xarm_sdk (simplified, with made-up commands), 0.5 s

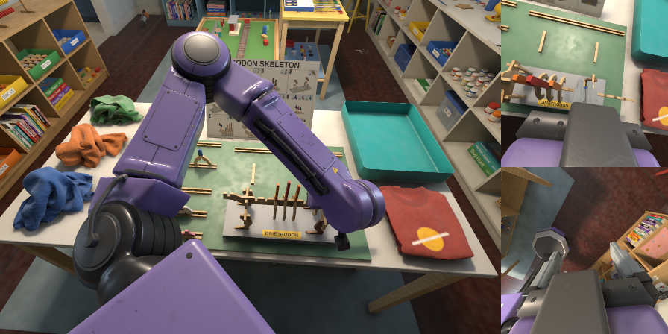R 416 -569 379, 0 0 -100, 0 -100 0, 94. L 452 183 184, 47 45 -76, 69 -72 0, 5. Base. Head 47 50. Camera 102 56 675, 43 47 -77, 74 -68 0
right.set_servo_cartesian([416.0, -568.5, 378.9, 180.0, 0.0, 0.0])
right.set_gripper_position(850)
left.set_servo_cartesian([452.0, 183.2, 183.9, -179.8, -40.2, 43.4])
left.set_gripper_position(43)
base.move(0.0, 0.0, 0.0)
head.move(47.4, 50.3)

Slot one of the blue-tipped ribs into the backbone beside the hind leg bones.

right.set_servo_cartesian([416.0, -568.5, 379.0, 180.0, 0.0, 0.0])
left.set_servo_cartesian([452.0, 183.4, 158.7, -180.4, -40.3, 43.3])
left.set_gripper_position(0)
base.move(0.1, 0.0, 0.0)
head.move(47.3, 50.3)
